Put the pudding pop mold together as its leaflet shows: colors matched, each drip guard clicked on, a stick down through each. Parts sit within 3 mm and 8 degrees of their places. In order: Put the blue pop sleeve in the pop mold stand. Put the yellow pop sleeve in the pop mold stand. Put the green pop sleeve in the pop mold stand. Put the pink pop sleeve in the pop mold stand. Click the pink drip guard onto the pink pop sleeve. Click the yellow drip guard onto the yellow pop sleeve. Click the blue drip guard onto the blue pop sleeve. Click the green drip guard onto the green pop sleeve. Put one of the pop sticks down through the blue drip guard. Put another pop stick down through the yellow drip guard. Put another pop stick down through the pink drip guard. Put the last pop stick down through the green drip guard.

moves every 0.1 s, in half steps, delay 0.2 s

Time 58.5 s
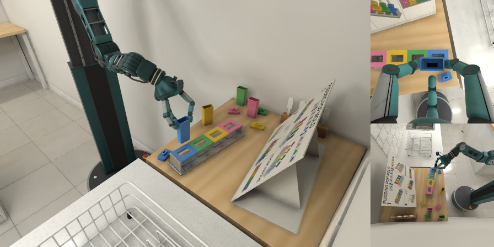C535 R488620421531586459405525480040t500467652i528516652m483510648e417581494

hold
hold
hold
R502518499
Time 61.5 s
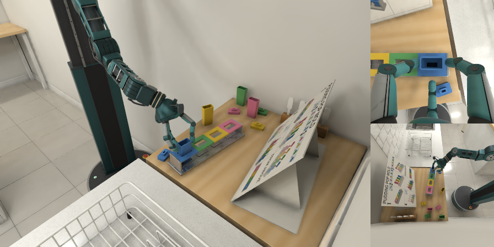C535 R489633416533585460406526479062t500460652i535520652m467519652e418578491

R536472585536506490500t500501500i499500500m501499500
R539484590538506489500m498501500
R539492593539506490500m497502501
R541490591539506490500
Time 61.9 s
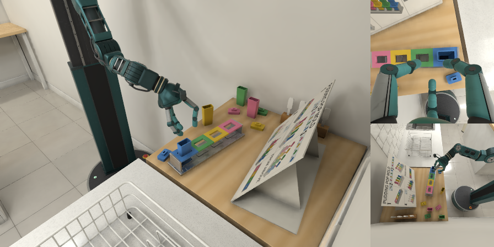C535 R495625430537590477407535488053t500464652i530517652m470517652e419582496

R541492591539506490500
R539492593539506490500
R537492587536506490500
R533492579533506490500
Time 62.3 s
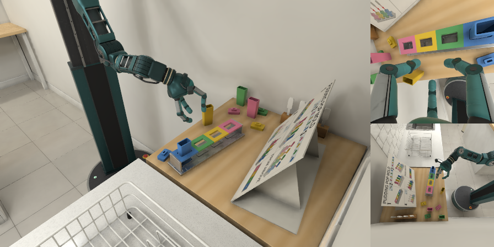C535 R502623447542591497409542502057t500463652i532519652m468519653e420583500

R527494563528506492500
R520496548522504495500
R511498525
hold
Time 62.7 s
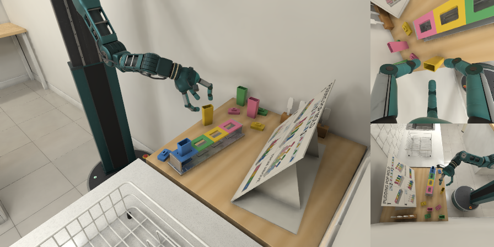C535 R510621466548586517412545517057t500463652i532519652m468519653e420586506

R500500500
hold
R503502500
R516512507
R532526513500498500500
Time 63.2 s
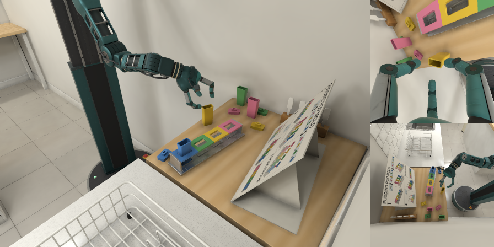C535 R511621468549585520413546519057t500463652i532519652m468519653e421586506

R527542511
R515552506
R504552502
R500542500
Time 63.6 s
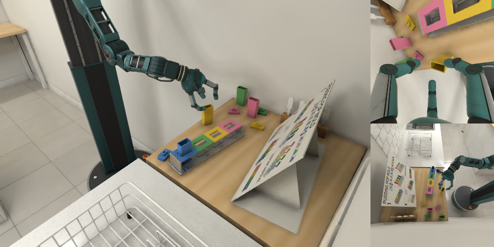C535 R515628470548585520413545518057t500463652i532519652m468519653e424585506

R499532498
R499522498
R500512500
hold
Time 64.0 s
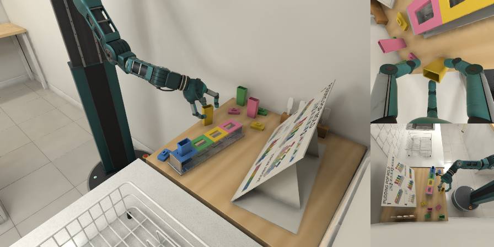C535 R516635470549585520413546518057t500463652i532519652m468519653e424584505

hold
Rt500502500i498499500m503499500
Rt500508500i493496500m507496500
Rt500512500i490494500m511494500
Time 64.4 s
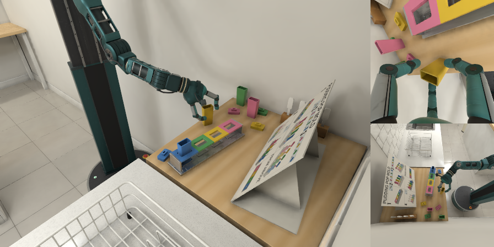C535 R516637470549585520413546518057t500463652i532518652m468518653e424584505

Rt500512500i490494500m511494500
Rt500501500i499499500m502499500
Rt500503499i495497499m505497498
Rt500506497i492495496m510494495
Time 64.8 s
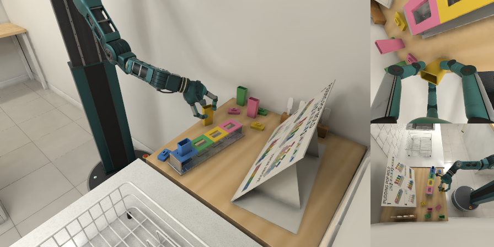C535 R516637470549585520413546518035t500475653i523513652m477513653e424584505

Rt500509497i490494496m512493495
Rm511494495
hold
Rt500504498
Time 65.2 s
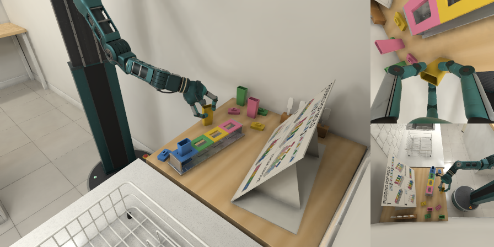C535 R516637470549585520413546518030t500478651i519511651m477513652e424584505

hold
hold
R485472494
R464450489
R431452480502502499500
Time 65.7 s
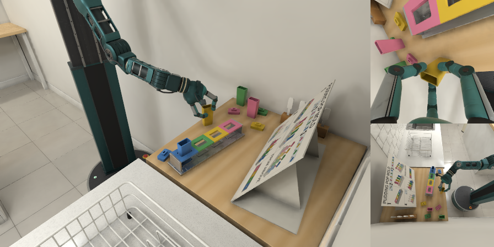C535 R515635470549585520413546518030t500478651i519511651m477513652e424585506

R406472475
R390484470500502500500
R391486467500502500500
R392488468501504502500
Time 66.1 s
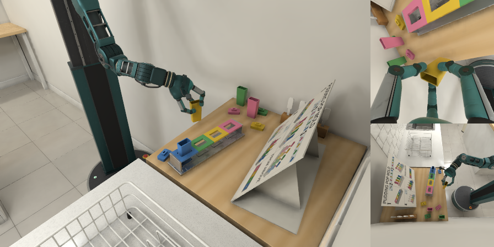C535 R498628465550585519413546519030t500478651i519511651m477513652e412591508

R392488468
R392488468500502500500
R391488467500502500500
R389488468
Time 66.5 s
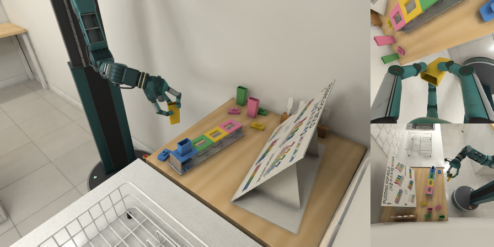C535 R475625458550585518414546521030t500478651i519511651m477513652e402594510

R388488467501502502500
R391488467
R392488466500502500500
R396488467500502500500
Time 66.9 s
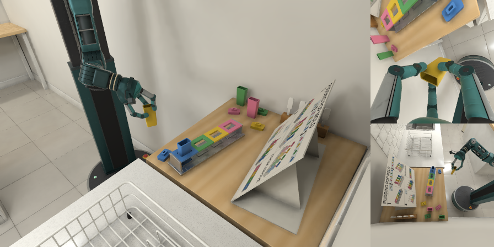C535 R452623452550585517414546523030t500478651i519511651m477513652e393595509

R402488471
R420490476501502502500
R439492481
R467496489
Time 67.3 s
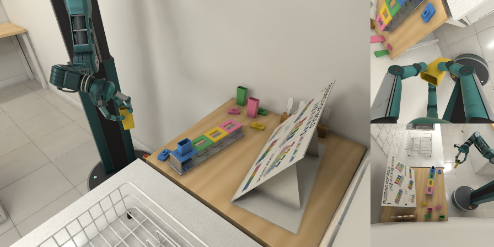C535 R433620446551585516415546525030t500478651i519511651m477513652e387594505

hold
hold
hold
hold
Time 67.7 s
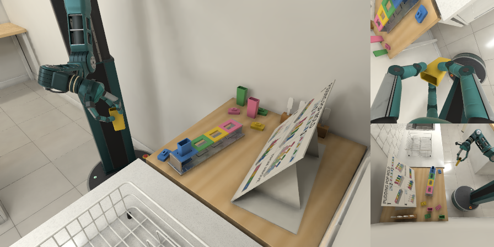C535 R428620444551585516415546525030t500478651i519511651m477513652e385593504

hold
B504500506
B512500517
B521501531
B529501543
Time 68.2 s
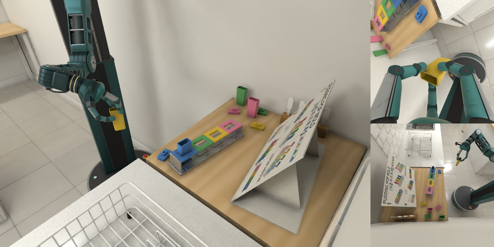C535 R430620444550585517415546524030t500478651i519511651m477513652e387593502

R508504494 B536502554
R506502498 B543502563
B548503571
B552504576
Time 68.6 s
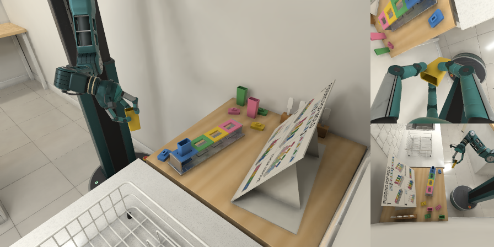C535 R451620442548585523412546513030t500478651i519511651m477513652e403593493

B554504580
R504502500 B555504580
B555504580
B553504578
